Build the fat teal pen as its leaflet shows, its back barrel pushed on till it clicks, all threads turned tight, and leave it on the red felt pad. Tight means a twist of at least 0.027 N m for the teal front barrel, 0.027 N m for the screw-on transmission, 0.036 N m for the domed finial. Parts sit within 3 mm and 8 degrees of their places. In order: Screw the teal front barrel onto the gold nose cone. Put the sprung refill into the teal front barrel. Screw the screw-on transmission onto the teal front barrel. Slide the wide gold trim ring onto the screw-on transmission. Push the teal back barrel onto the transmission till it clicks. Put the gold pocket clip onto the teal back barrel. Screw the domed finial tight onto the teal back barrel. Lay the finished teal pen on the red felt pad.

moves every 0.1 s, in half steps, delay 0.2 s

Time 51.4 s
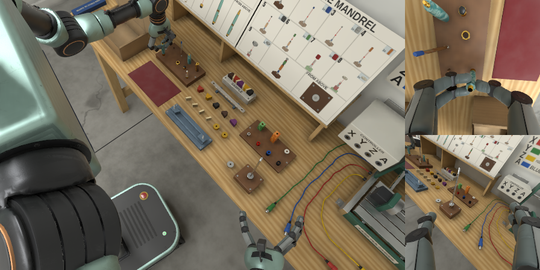C564 R554684279534536587590462480126t500425646i512574647m488574647e485614188 L471715456501600508438506422005t500512629i512490631m488490631e412646398

L500498498502402496500
L500502500502430498500
L498508500
L496508500500528500500
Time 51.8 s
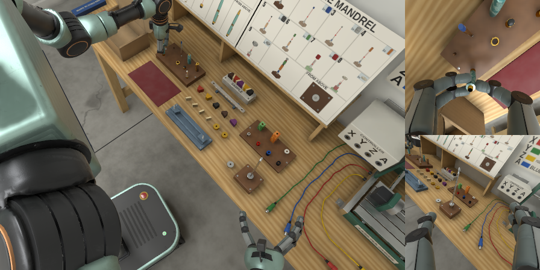C564 R554684279534536587590462480126t500425646i512574647m488574647e485614188 L471715456496600509507509401005t500512629i512490630m488490630e414646398

L494508498498574502500m500503499
L494506500496596504500t500497499
L494506502496602504500t500496499
L494506502496606502500i500504499
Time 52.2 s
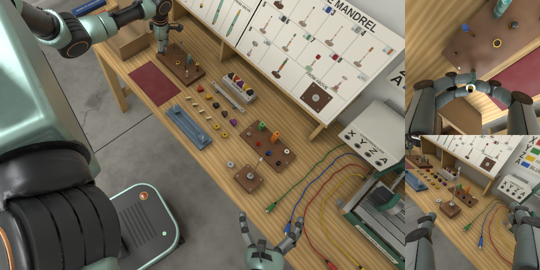C564 R554684279534536587590462480126t500425646i512574647m488574647e485614188 L471715456498600509477508403004t500512629i512490630m488490630e413646398

L494506500496606502500
L494506500496606504500
L494506502498602504500
L496506502498572502500
